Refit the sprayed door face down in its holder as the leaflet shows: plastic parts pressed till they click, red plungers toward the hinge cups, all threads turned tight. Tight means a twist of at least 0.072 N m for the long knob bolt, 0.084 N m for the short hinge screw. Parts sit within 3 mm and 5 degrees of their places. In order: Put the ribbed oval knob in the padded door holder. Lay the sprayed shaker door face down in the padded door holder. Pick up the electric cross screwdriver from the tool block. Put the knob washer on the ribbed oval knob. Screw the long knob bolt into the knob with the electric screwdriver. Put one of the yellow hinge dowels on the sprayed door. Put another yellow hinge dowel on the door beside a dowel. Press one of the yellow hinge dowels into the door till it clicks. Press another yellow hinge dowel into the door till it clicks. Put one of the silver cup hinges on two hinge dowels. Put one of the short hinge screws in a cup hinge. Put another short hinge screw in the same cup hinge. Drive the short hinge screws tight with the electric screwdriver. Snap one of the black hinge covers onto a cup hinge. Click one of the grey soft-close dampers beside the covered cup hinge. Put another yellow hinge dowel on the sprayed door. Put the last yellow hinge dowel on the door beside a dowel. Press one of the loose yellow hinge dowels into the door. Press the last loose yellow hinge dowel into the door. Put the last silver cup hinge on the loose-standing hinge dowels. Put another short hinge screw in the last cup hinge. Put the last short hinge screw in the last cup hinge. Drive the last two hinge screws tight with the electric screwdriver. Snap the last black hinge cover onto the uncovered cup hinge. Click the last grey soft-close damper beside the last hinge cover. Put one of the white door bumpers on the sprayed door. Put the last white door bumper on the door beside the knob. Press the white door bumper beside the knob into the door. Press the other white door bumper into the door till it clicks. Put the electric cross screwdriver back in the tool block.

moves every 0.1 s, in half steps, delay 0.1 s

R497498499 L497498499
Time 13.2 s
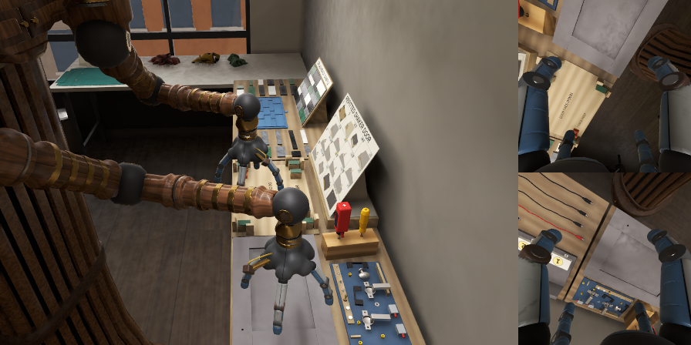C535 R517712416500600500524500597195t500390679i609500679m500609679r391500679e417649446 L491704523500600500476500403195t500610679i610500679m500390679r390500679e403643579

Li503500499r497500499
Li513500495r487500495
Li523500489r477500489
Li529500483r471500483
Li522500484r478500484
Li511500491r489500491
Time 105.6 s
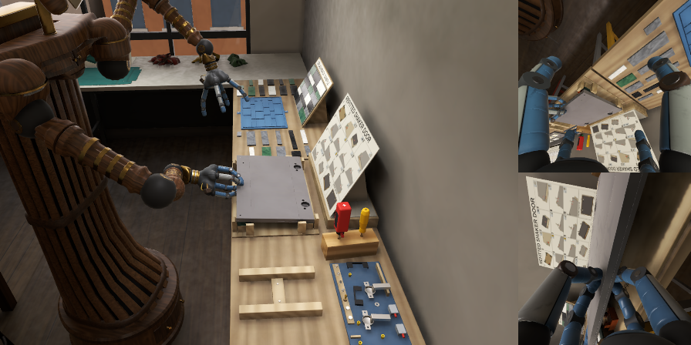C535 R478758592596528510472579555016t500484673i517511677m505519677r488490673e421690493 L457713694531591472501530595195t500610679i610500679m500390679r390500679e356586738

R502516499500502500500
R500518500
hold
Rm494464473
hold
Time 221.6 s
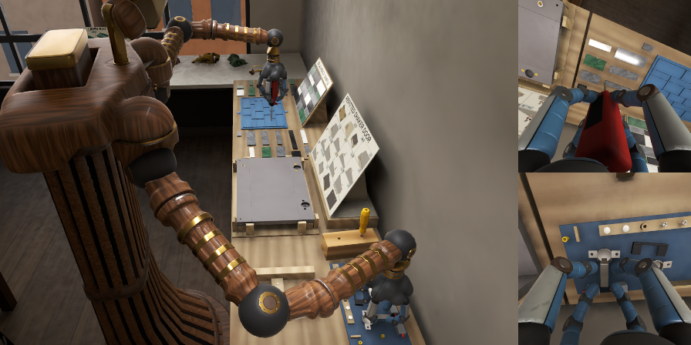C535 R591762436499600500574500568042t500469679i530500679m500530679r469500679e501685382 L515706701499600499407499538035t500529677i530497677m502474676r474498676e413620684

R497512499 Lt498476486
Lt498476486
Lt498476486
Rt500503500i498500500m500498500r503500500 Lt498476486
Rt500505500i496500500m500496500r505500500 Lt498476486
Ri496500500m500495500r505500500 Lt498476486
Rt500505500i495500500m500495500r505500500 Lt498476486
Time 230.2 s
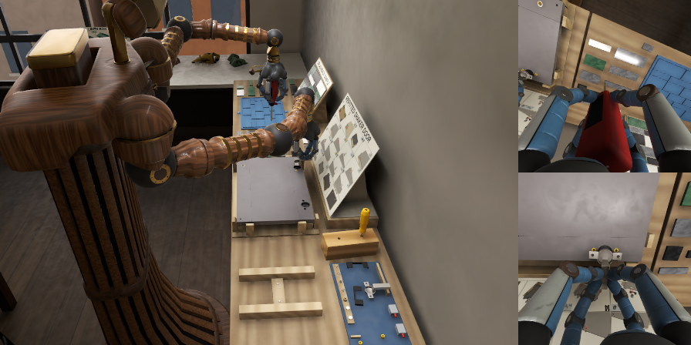C535 R550744629506600500566496575012t500484675i517505675m504516675r485494675e512666529 L515706702499600499407499538035t500529677i530497677m502474676r474498676e413620684

R490500497501496485500 Lt498476486
R490498497502496487500 Lt498476486
R490498497500498487500 Lt498476486
R490500497500498487500 Lt498476486
R492502496500498489500 Lt498476486
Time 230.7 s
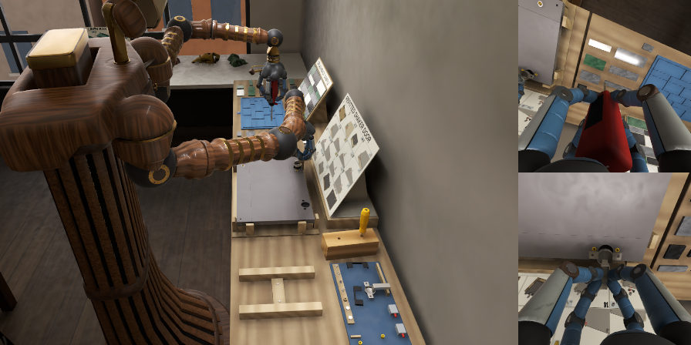C535 R548744629520598501562487577012t500484675i517505675m504516675r485494675e515667525 L515706702499600499407499538035t500529677i530497677m502474676r474498676e413620684

R496504495500498494500 Lt498476486
R494506496 Lt498476486
R494508496 Lt498476486
R492504496 Lt498476486
R490500497 Lt498476486
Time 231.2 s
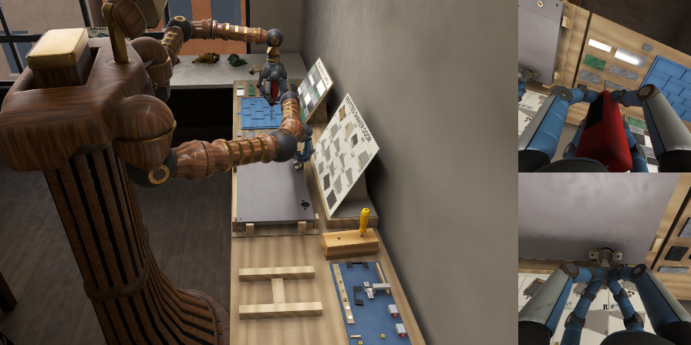C535 R547747629524597501561484578012t500484675i517505675m504516675r485494675e516668524 L515706702499600499407499538035t500529677i530497677m502474676r474498676e413620684

R494498496501500502500 Lt498476486
R499500496500500506500 Lt498476486
R501500497501500508500 Lt498476486
R501500497501500508500 Lt498476486
R501500497501500508500 Lt498476486
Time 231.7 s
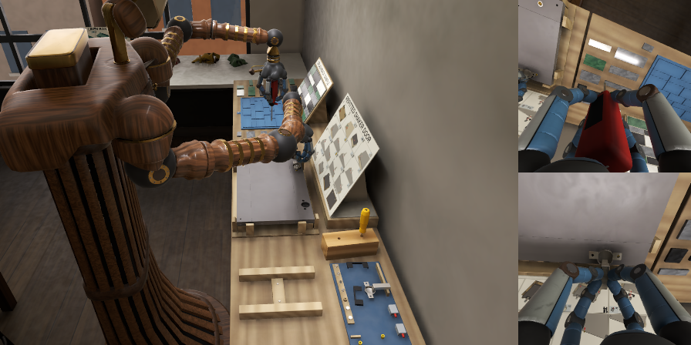C535 R547747629519598501561487578012t500484675i517505675m504516675r485494675e515669525 L515706702499600499407499538035t500529677i530497677m502474676r474498676e413620684

R501500497500500506500 Lt498476486
R501500496498500507500 Lt498476486
R501500496499500509500 Lt498476486
R501502497501500508500 Lt498476486
R501502496500500506500 Lt498476486m501535476
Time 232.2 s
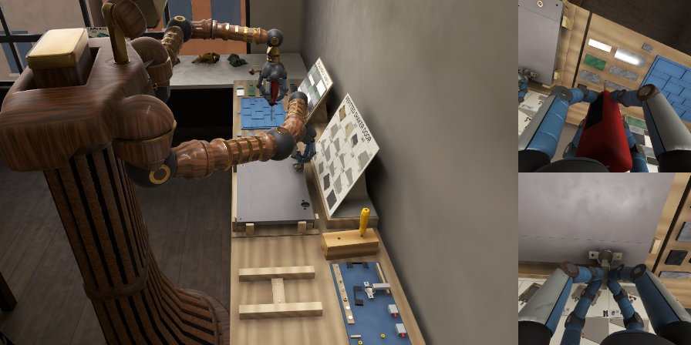C535 R548748629511599500562493578012t500484675i517505675m504516675r485494675e513668527 L515706702499600499407499538035t500529677i530497677m502474676r474498676e413620684

R499500496500500506500 Lt498476486
R499500498500500506500 Lt498476486
R501500497501500508500 Lt498476486
R501502496501500508500 Lt498476486
R501504496500500506500 Lt498476486
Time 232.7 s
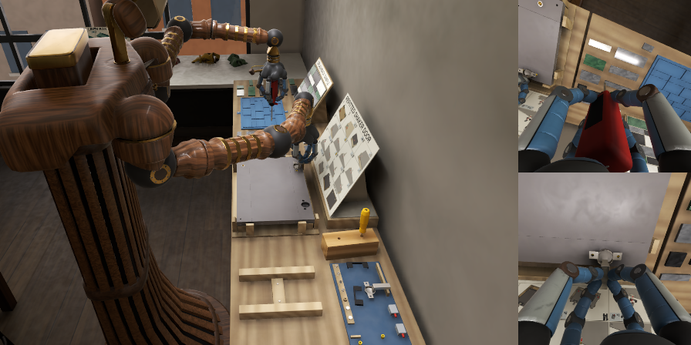C535 R549749629504600500563497578012t500484675i517505675m504516675r485494675e511668530 L515706702499600499407499538035t500529677i530497677m502474676r474498676e413620684

R499504496499500504500 Lt498476486
R499510496499500504500 Lt498476486
R498514494 Lt498476486
Lt498476486
R494504496 Lt498476486
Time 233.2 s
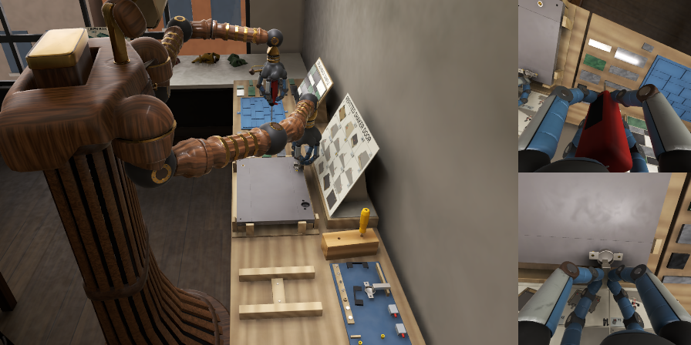C535 R550751629500600500563500578012t500485674i516506675m503517676r485495675e508667533 L515706702499600499407499538035t500529677i530497677m502474676r474498676e413620684

Lt498476486
Lt498476486
Lt498476486
Lt498476486
Lt498476485
Lt498476485
Lt498476486
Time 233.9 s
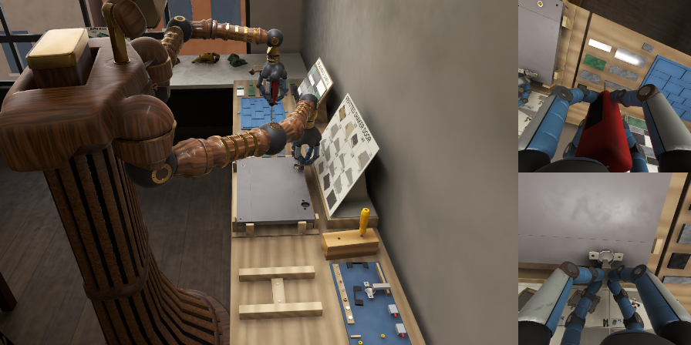C535 R550751629500600500563500578012t500485674i516506675m503517676r485495675e508667534 L515706702499600499407499538035t500529677i530497677m502474676r474498676e413620684

Lt498476486
R492496496 Lt498476486r534499478
R492478494 Lt498476486
R488462491 Lt498476486
R478460478 Lt498476486
R466470463e540504452 Lt498476486
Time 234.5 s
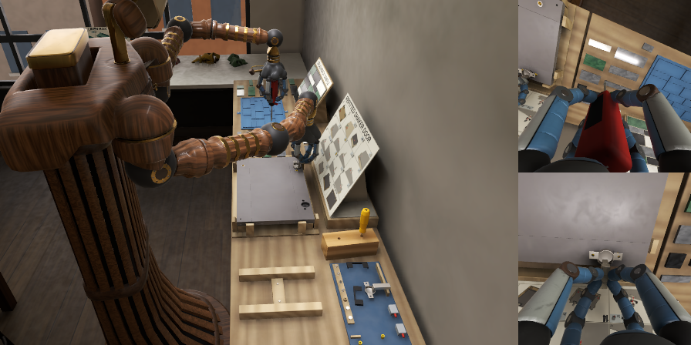C535 R549747629500600500563500578012t500484675i516505675m503516676r485494675e510667531 L515706702499600499407499538035t500529677i530497677m502474676r474498676e413620684

R455480450501500502500r509506495e543512442 Lt498476486
R446486443e539520436 Lt498476486
R435490436 Lt498476486
R426488428 Lt498476486
R420488424 Lt498476486
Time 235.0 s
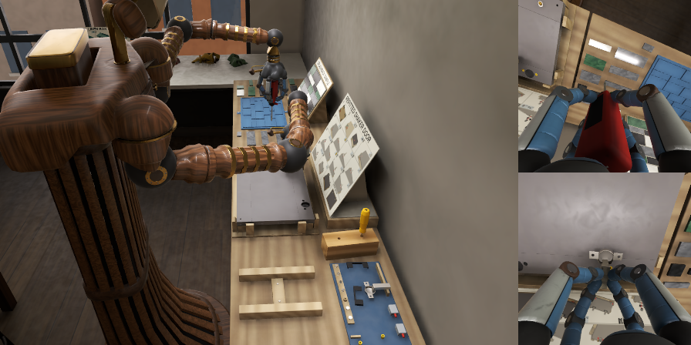C535 R536742616501600501563499578012t500484675i516505675m503516676r485494675e523672511 L515706701499600499407499538035t500529677i530497677m502474676r474498676e413620684

R420488422e519526440 Lt498476486
R423490425e514520450 Lt498476486
R432492433e509520459 Lt498476486
R448502448 Lt498476486
R471516472 Lt498476486
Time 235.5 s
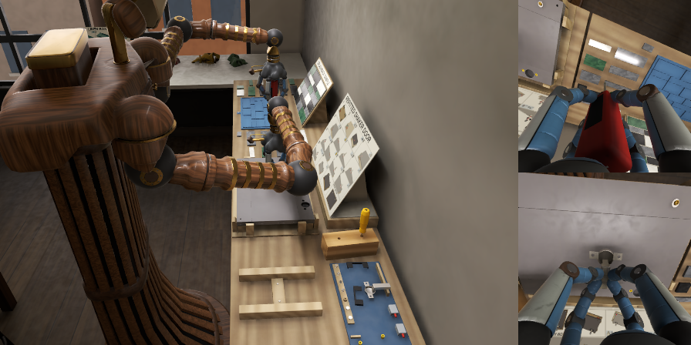C535 R516739597501600501563499578012t500484675i517505675m503516676r485494675e529680493 L515706702499600499407499538035t500529677i530497677m502474676r474498676e413620684

R488524489 Lt498476486
R496520495 Lt498476486
R499512496498500501500 Lt498476486
R499510496 Lt498476486
R499510496 Lt498476486
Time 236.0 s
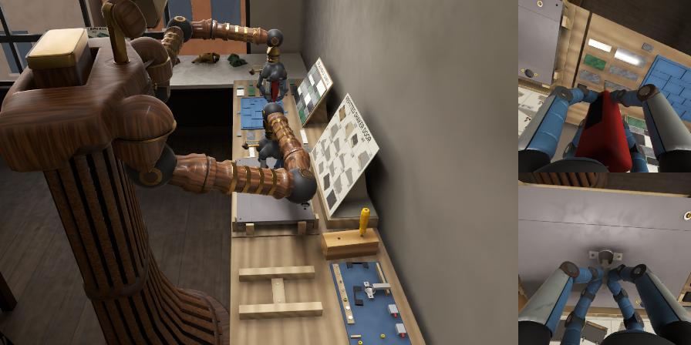C535 R512744593500600500563500578012t500484675i517505675m503516676r485494675e529684490 L515706702499600499407499538035t500529677i530497677m502474676r474498676e413620684

R499510496 Lt498476486
R497512499 Lt498476486
R497512499 Lt498476486
R497508497 Lt498476486
Lt498476486
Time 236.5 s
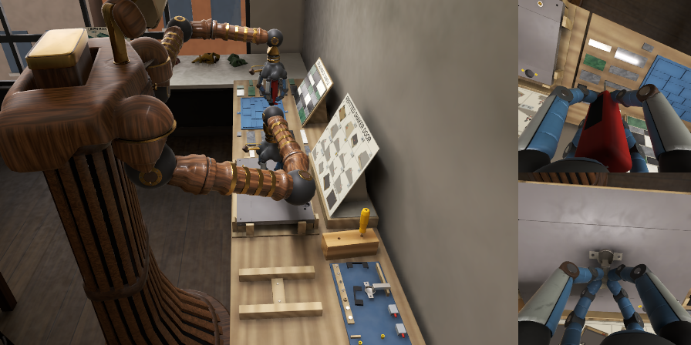C535 R512748593500600499563501578012t500484675i517505675m503516676r485494675e528685490 L515706702499600499407499538035t500529677i530497677m502474676r474498676e413620684

Lt498476486
Lt498476486
Lt498476486
Lt498476486
Lt498476486
Lt498476486m502536476
R499498498 Lt498476486
R500498500 Lt498476486
R500498500 Lt498476486
Lt498476486
